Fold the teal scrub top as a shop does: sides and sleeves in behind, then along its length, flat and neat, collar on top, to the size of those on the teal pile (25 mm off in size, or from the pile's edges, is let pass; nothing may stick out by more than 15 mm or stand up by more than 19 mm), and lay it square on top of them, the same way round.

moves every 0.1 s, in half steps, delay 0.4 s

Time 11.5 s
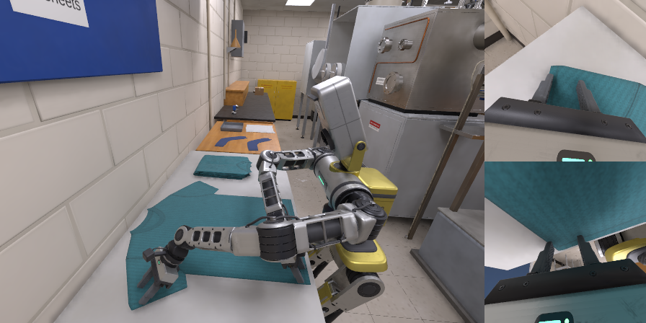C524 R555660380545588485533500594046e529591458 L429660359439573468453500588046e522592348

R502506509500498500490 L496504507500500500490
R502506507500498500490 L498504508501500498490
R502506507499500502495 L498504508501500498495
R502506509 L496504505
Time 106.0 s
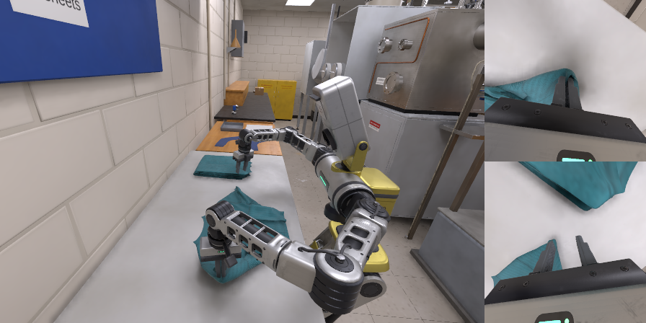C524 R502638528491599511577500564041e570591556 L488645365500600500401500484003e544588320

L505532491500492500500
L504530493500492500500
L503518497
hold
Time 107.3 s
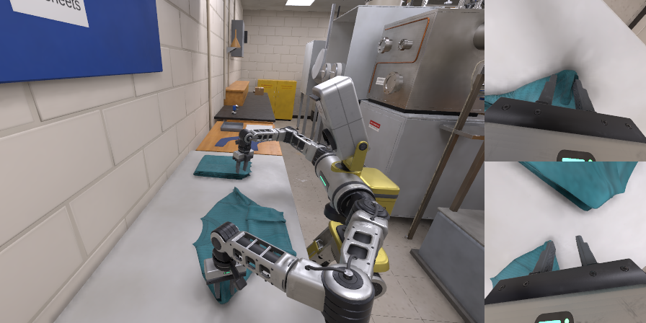C524 R502638528491599511577500564041e570591556 L492656359500600500404500472043e550593316

L497478526498476499500
L497490516
hold
hold
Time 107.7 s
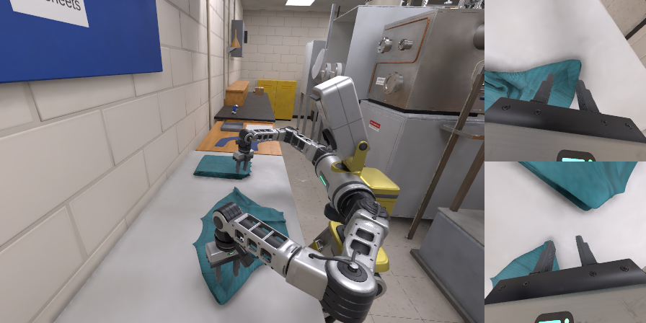C524 R502638528491599511577500564041e570591556 L493643363500600501409500458043e548588317

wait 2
B501500497
B502500493
B504500490
B506500488
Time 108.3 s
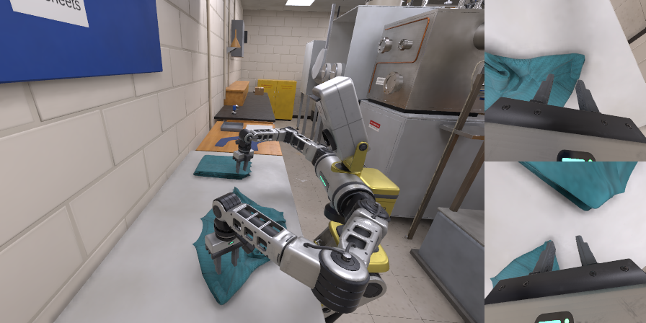C524 R502638528491599511577500564041e570591556 L492639368500600500416500446043e546586319

R500500500 B507500486
B508500485
B508500484
B508500484
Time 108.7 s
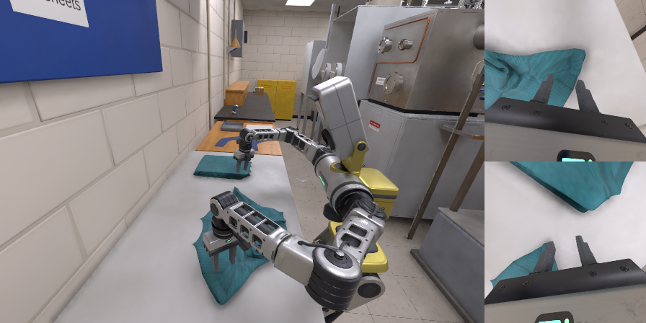C524 R503638530491599511578500563041e572591557 L490639370500600500415500448043e543586321

B507500484
B506500486
B505500488
B505500490
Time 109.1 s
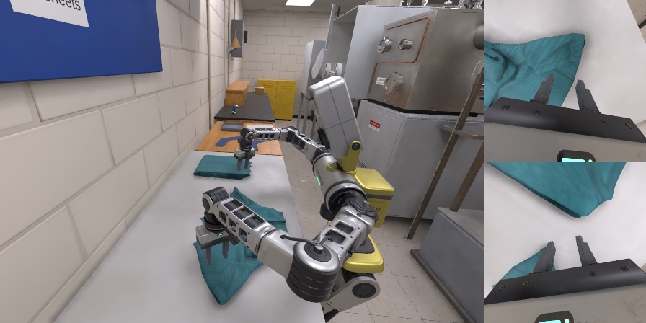C524 R505638535492599511581500559041e574591559 L484639376500600500412500452043e535586324

B504500493
hold
L500500500
hold
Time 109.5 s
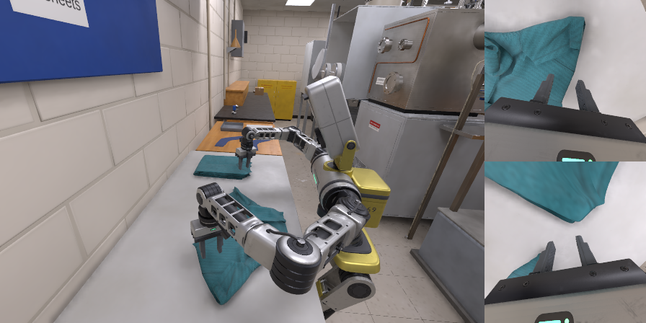C524 R506638539492599512583500556041e577591560 L479639381500600500410500456043e527586327

hold
hold
hold
hold
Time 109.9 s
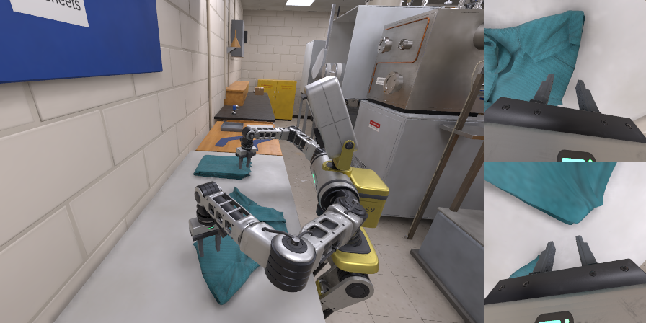C524 R507638540492599512584500555041e577591561 L478639382500600500410500456043e525586328

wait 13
L500500506500496500500
L502500515500490500500
L503498520500488500500
L501498517500488500500
L501498517500486500500
L501500519500486500500
L502500521500486500500
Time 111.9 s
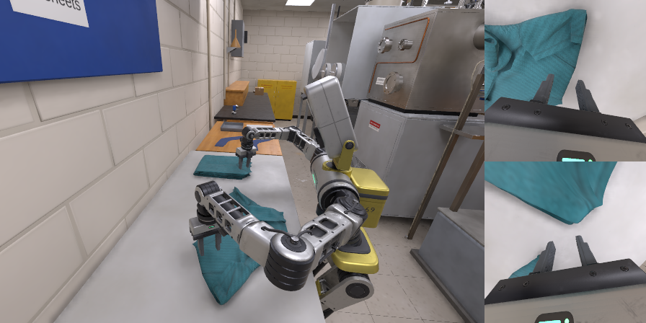C524 R507638540492599512584500555041e577591561 L478639384500600500412500453043e524586329

L502498523500484500500
L503498526500484500500
L501498525500482500500
L502500528500482500500
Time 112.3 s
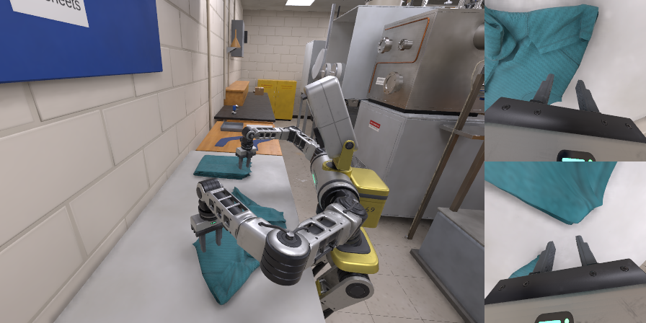C524 R507638540492599512584500555041e577591561 L478639388500600500417500445043e523585331

L502500530502480501500
L503498532502478501500
L503498534500478500500
L501500538500476500500
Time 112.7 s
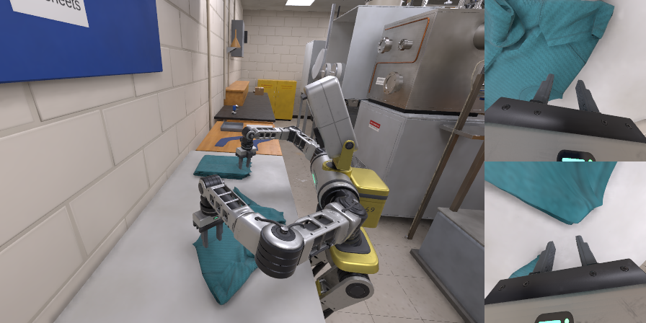C524 R507638540492599512584500555041e577591561 L479639392500600499423500436043e520585334

L503500540500474500500
L503500540500472500500
L504500543500472500500
L503500547500472500500e483488537
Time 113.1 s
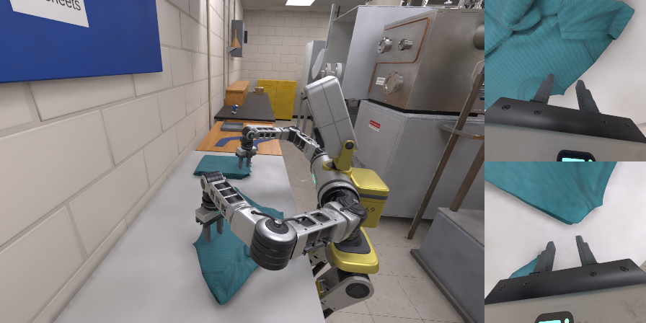C524 R507638540492599512584500555041e577591561 L479638399500600500434500425043e517584339

L502500549500470500500e484486539
L502498551500468500500
L504500551500468500500
L503500553500468500500
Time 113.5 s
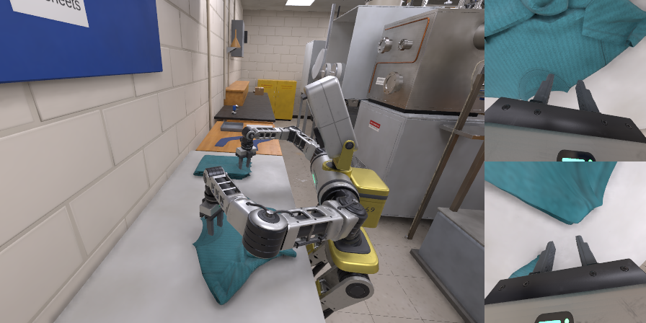C524 R507638540492599512584500555041e577591561 L480638409500600500452500412043e514583345

L503502555500466500500
L502504559500466500500
L504504559499466502500
L503506561499464502500
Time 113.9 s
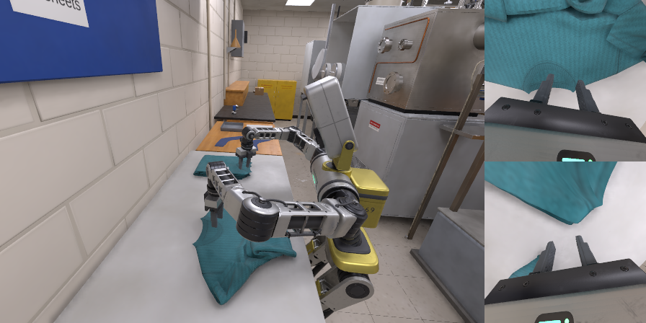C524 R507638540492599512584500555041e577591561 L480638420500600500474500404043e510581354

L501506561502464501500
L501508561502466501500
L501508561500466500500
L501510561500468500500
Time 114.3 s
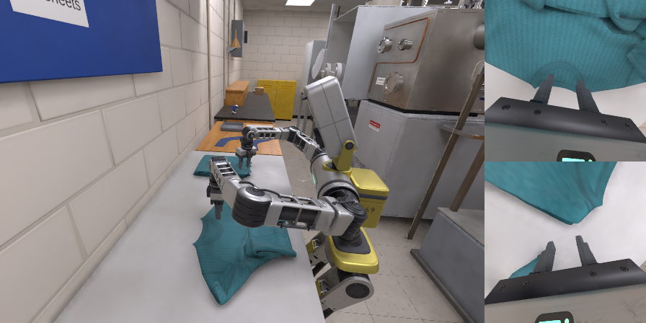C524 R507638540492599512584500555041e577591561 L481639432500600499499499400043e507580365

L500510558500468500500
L500512556500468500500
L501512554502468501500
L499510552502470501500
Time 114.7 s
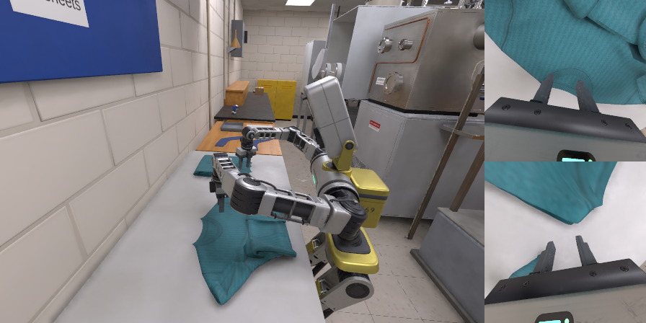C524 R507638540492599512584500555041e577591561 L481640445500600500525500403043e505580378

L501510548500472500500
L501512546500474500500
L500512544499474502500
L498512543499474502500
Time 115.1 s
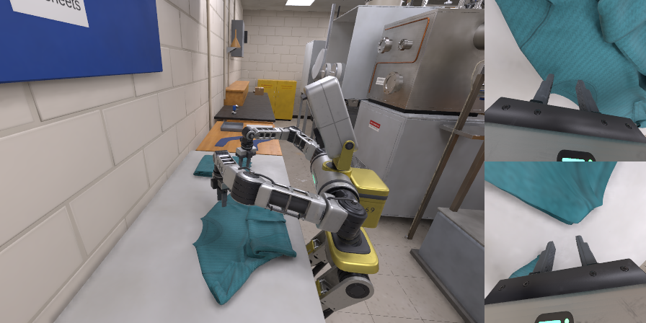C524 R507638540492599512584500555041e577591561 L481643457500600500548500412043e506582390

L500512542500474500500
L500514542502474501500
L500516542502474501500
L499518539500476500500
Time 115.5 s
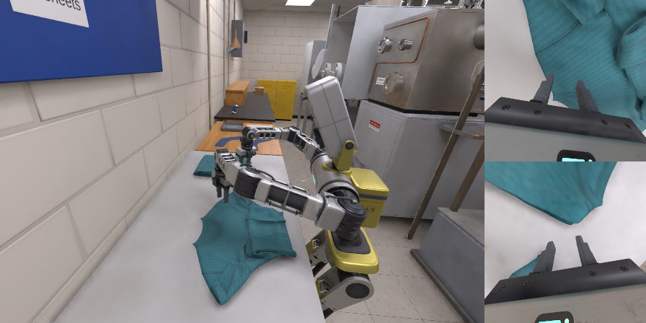C524 R507638540492599512584500555041e577591561 L481645466501600500563500422043e508584401

L499520533500478500500
L500520527499482502500
L500520523499484502500
L499520518500490500500
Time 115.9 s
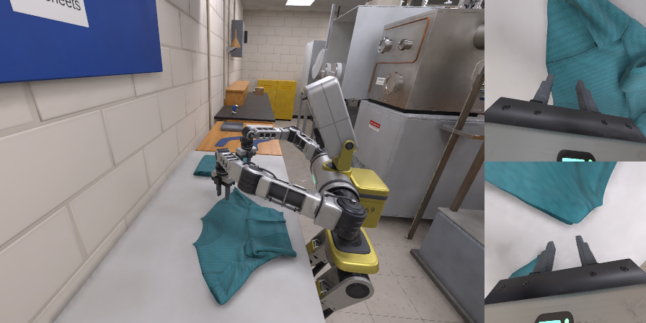C524 R507638540492599512584500555041e577591561 L481648477500600500578500438043e511587411

L499520512500494500500
L501522504
L499526502502498501500
L500530500
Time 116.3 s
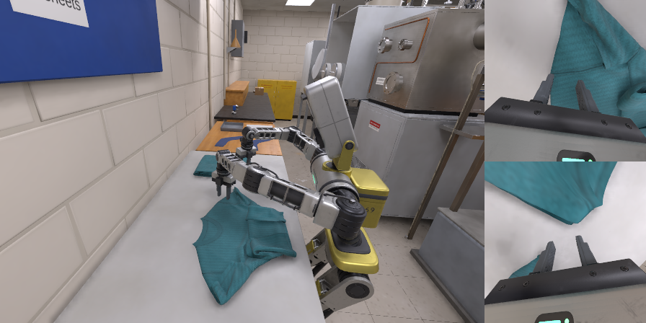C524 R507638540492599512584500555041e577591561 L481652482500600500586500448043e515592420

L500532500
L500520500
hold
hold
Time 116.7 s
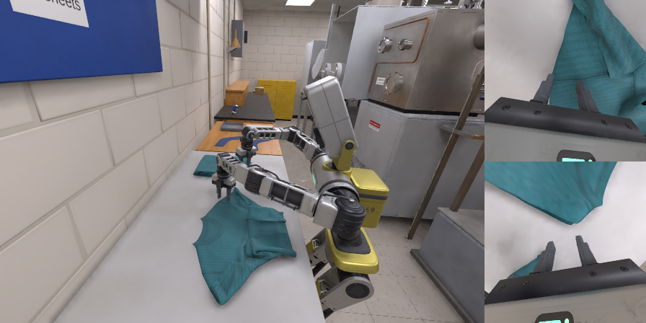C524 R507638540492599512584500555041e577591561 L481657484500600500588500452043e516595422

L502504499500500500494
L505504497500500500490
L506504495500500500490
L505504497500500500490
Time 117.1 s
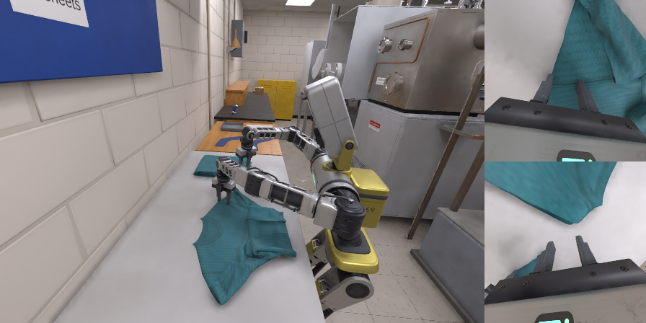C524 R507638540492599512584500555041e577591561 L481661484500600500588500453043e516597422

L505504497
L507504498500500500493
L507504496
L505504497500500500494
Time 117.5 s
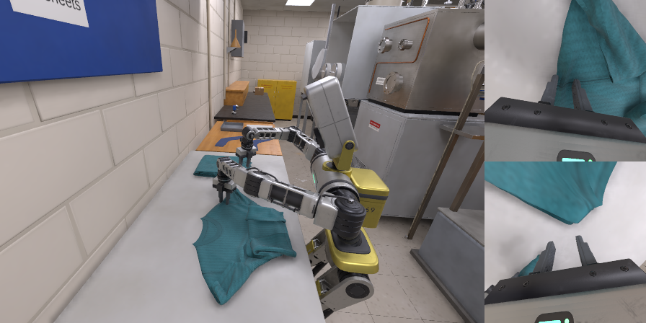C524 R507638540492599512584500555041e577591561 L482661484500600500588500453024e515596421

L505504497
L505504497500500500496
L507504498
L505504497
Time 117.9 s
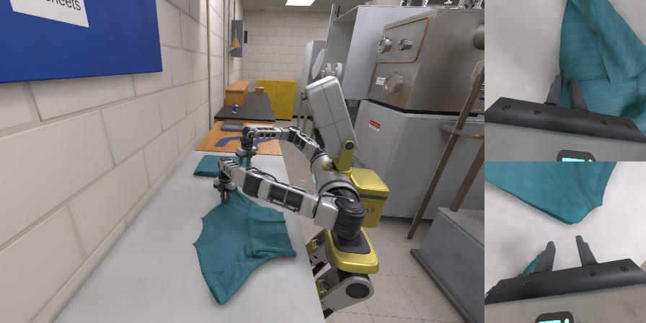C524 R507638540492599512584500555041e577591561 L483661483500600500588500453012e514596419

L505504497
L505504497
hold
hold
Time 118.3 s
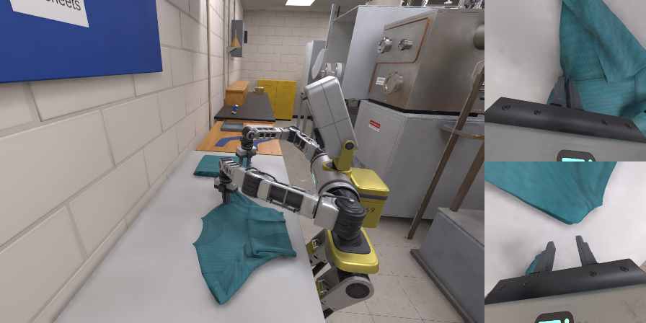C524 R507638540492599512584500555041e577591561 L484661483500600500588500453006e514595418

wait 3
R498498501498502499500 L505492497
R496498501499502498503 L507480496498502499500
R496496501497504497500 L508470494500502500495
R495496503 L509468492500502500500
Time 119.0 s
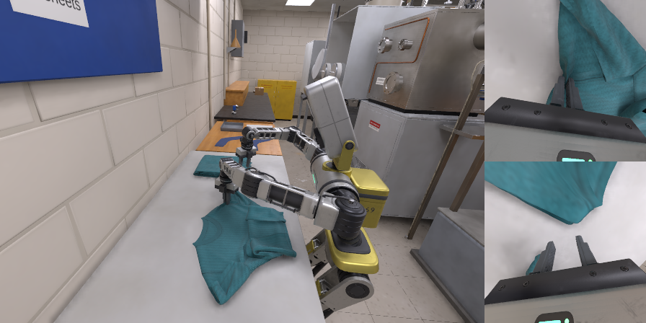C524 R507638540492599512584500555041e577591561 L485661482500600501588500453006e513595417

R493496504496506499500 L511468491500502500500
R491496504496506499500 L515470490500504500500
R491496504497508497500 L517470486500508500500
R488496505497508497500 L522468483500512500500
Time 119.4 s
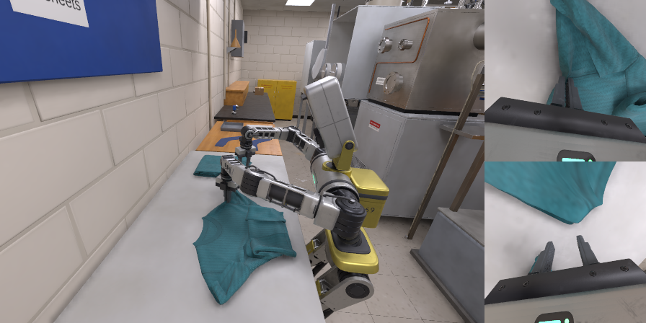C524 R506637540494599510585500553044e576591560 L486657481500600500588500452004e512592415

R486494506496510499500 L525466478498518499500
R485494508496512499500 L531466474498522499500
R483494508496514499500 L534468468501528498500
R481494507495514496500 L535472464501532498500
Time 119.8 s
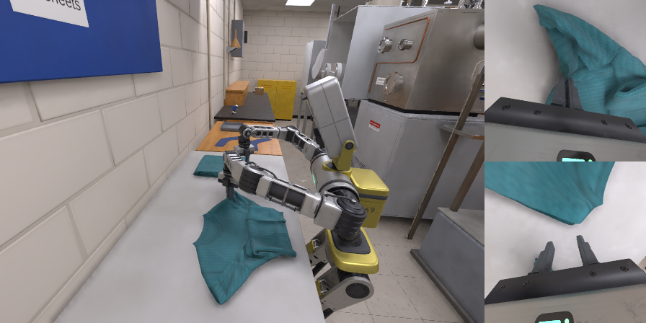C524 R504636541496600508587500549044e575591560 L490650479500600500586501448004e511587411

R482494505497516497500 L536478463500534500500e493474458
R482496503498516499500 L536486463498532499500e496476463
R485496502498514499500 L534490462498532499500
R485496502498512499500 L532494461501532498500
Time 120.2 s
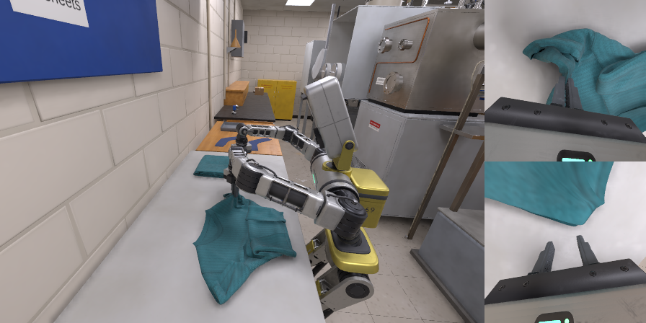C524 R500635543498600505591500540044e571590558 L496643473500600500575500434004e509581403

R485494502498512499500 L530496461501530498500
R485494500498514499500 L529496458500528500500
R487496500498512499500 L528496460500528500500
R489496501498510501500 L526496462498528499500
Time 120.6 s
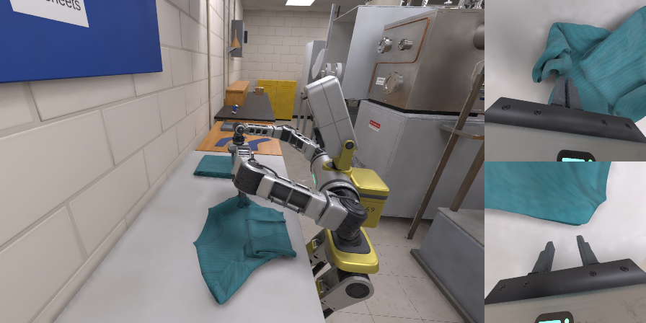C524 R497634544500600503595499530044e567589557 L504640465500600500557500418004e508576394

R489498501498510501500 L523498463498526499500
R489498501500510500500 L522500467500524500500
R492498500500508500500 L520500468500520500500
R494498500500508500500 L517498472498520499500
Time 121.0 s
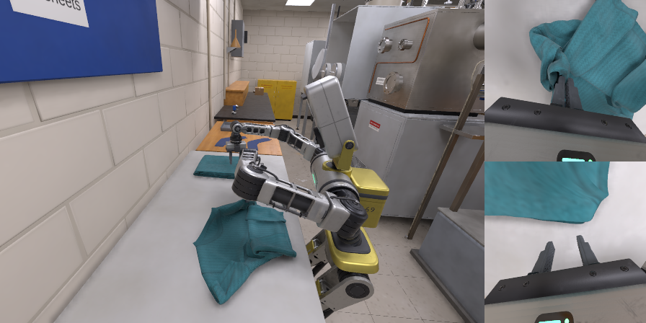C524 R494633544500600501598499521044e564589555 L510639456500600501538501408004e507575385

R496498501500506500500 L514498473498518499500
R496498501500506500500 L511500476501516498500
R496498501500506500500 L511500478501514498500
R496498501500504500500 L510500480500512500500
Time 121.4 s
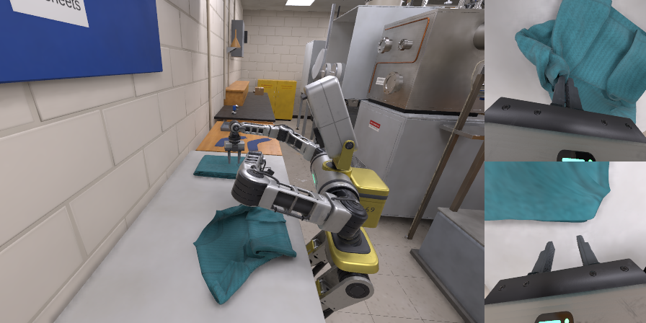C524 R492632544500600500599500514044e563589554 L515639449499600500522500402004e507575378

R498500499500504500500 L509500482500512500500
R498500499 L506500485500510500500
L505500491
hold
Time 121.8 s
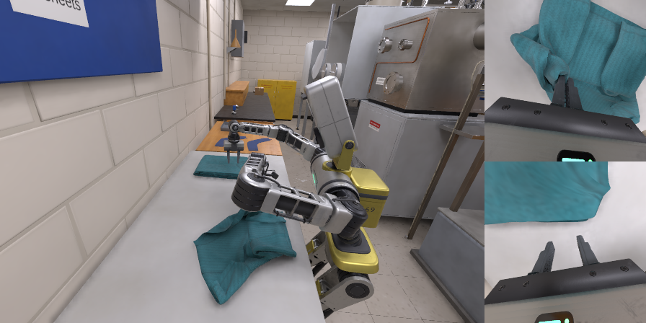C524 R491632544500600500600500510044e562588554 L517639444500600500510500401004e507575373

hold
hold
B499500505
L500500500500502500500 B498500518
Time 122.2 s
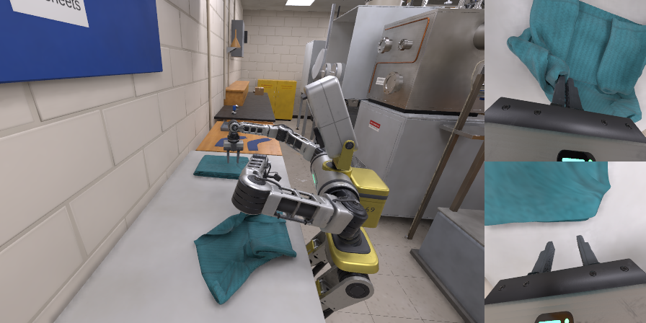C524 R490632544500600500600500509044e561588553 L518639441500600500505500400004e507575370

B496500534
R499498498 L499500498500500500500 B494500550
R499498498 B492500561
R499498498 L501500498 B492499567
B492499567
L500500500 B492499563
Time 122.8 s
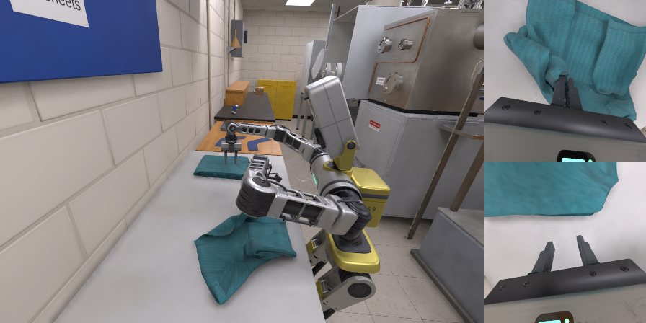C524 R486632538500600500599500514044e556588551 L519639437500600500510500400004e512575366

B493500554
B495500541
B497500524
R501502502 L499500502
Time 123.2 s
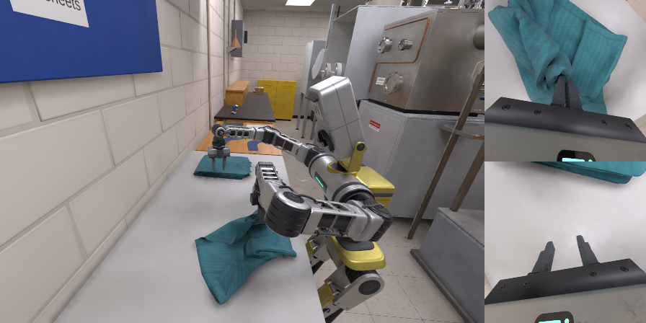C524 R472632517500600500595500530044e537588540 L522639423500600500526500404004e529575349

R501502504 L499500504
L499500502
R500500500
hold
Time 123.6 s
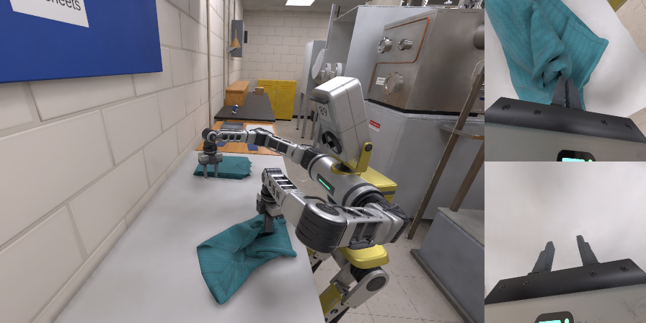C524 R464632497500600501590500544044e526588531 L527639411500600500540500408004e543575341

hold
hold
hold
hold
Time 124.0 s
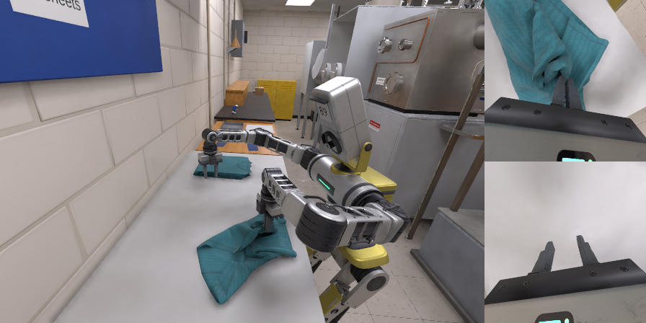C524 R464632497500600500590500544044e526588531 L527639411500600500540500409004e543575341

hold
R500500487
R498500472498502499500
R498500464
R498500464498502499500
R497500462498502499500
R495500459496502499500
